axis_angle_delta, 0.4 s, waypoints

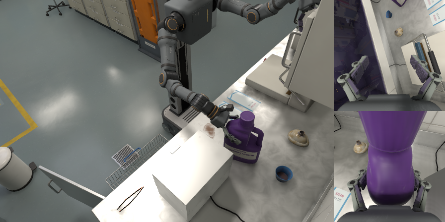R 727 -435 1044, 82 25 -52, 29 -96 1, 87. L 709 61 1297, 51 -53 -68, -66 26 -70, 104. Camera 1003 -1028 1926, -53 40 -75, 70 71 -11

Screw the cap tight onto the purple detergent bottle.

right position: 0.0 0.1 0.0; rotation: -0.50 -0.80 -0.35 0.3; gripper: 10.6
left position: 0.0 0.0 0.0
